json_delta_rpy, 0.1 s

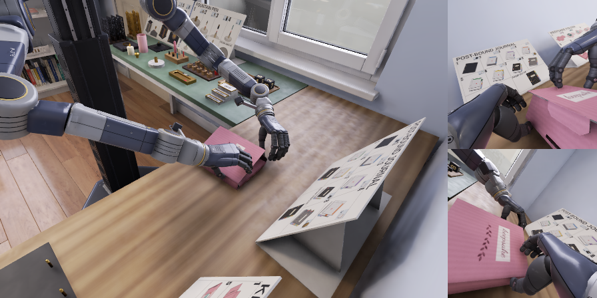R 557 113 797, 16 36 -92, 40 83 39, 57, tips 15 11 124, 21 83 125, 4 83 126, -12 83 121, -28 85 109. L 576 257 783, 36 -48 -80, -85 20 -49, 31, tips 16 -24 124, 21 -70 125, 4 -70 125, -12 -71 122, -28 -73 109. Base. Camera 899 -300 1324, -52 56 -64, 70 71 5

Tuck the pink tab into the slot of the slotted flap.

{"right": {"position": {"x": -0.9, "y": -0.4, "z": 0.6}, "rotation": {"roll": 2.4, "pitch": -1.3, "yaw": 0.3}, "grip": 0.62}, "left": {"grip": 0.28}}
